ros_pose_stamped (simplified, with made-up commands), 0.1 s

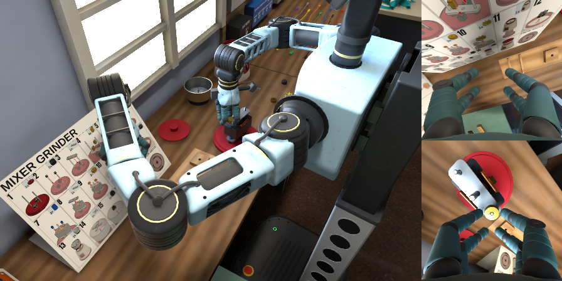R 351 5 134, 0 0 -100, -75 66 0, 28, tips 18 -22 131, 19 22 131, -19 13 129, -19 -13 129. L 426 358 200, -1 0 -100, -23 -97 0, 43, tips 19 30 131, 19 -30 131, -19 -29 131, -19 30 131. Base. Camera -69 674 815, 42 -57 -70, -81 -58 0
right_pose: {position: {x: 0.3515, y: 0.0052, z: 0.1339}, orientation: {x: -0.414, y: 0.910, z: 0.000, w: 0.001}}
right_gripper: {position: 0.0276}
right_thumb: {thumb_x: 0.0182, thumb_y: -0.0218, thumb_z: 0.1309}
right_index: {index_x: 0.0186, index_y: 0.0219, index_z: 0.1310}
right_middle: {middle_x: -0.0186, middle_y: 0.0131, middle_z: 0.1291}
right_ring: {ring_x: -0.0186, ring_y: -0.0131, ring_z: 0.1290}
left_pose: {position: {x: 0.4265, y: 0.3582, z: 0.2002}, orientation: {x: 0.993, y: -0.117, z: -0.005, w: 0.001}}
left_gripper: {position: 0.0431}
left_thumb: {thumb_x: 0.0187, thumb_y: 0.0297, thumb_z: 0.1312}
left_index: {index_x: 0.0186, index_y: -0.0296, index_z: 0.1311}
left_middle: {middle_x: -0.0186, middle_y: -0.0294, middle_z: 0.1307}
left_ring: {ring_x: -0.0186, ring_y: 0.0296, ring_z: 0.1309}
base: {forward: 0.0000, left: 0.0000, turn_left: 0.000}

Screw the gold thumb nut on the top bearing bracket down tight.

right_pose: {position: {x: 0.3396, y: 0.0099, z: 0.1334}, orientation: {x: -0.690, y: 0.724, z: 0.000, w: 0.000}}
right_gripper: {position: 0.0280}
right_thumb: {thumb_x: 0.0182, thumb_y: -0.0224, thumb_z: 0.1309}
right_index: {index_x: 0.0186, index_y: 0.0227, index_z: 0.1310}
right_middle: {middle_x: -0.0186, middle_y: 0.0195, middle_z: 0.1301}
right_ring: {ring_x: -0.0186, ring_y: -0.0195, ring_z: 0.1300}
left_pose: {position: {x: 0.4262, y: 0.3583, z: 0.2003}, orientation: {x: 0.993, y: -0.117, z: -0.005, w: 0.001}}
left_gripper: {position: 0.0432}
left_thumb: {thumb_x: 0.0187, thumb_y: 0.0299, thumb_z: 0.1312}
left_index: {index_x: 0.0186, index_y: -0.0299, index_z: 0.1311}
left_middle: {middle_x: -0.0186, middle_y: -0.0289, middle_z: 0.1307}
left_ring: {ring_x: -0.0186, ring_y: 0.0298, ring_z: 0.1309}
base: {forward: -0.0001, left: -0.0001, turn_left: 0.000}
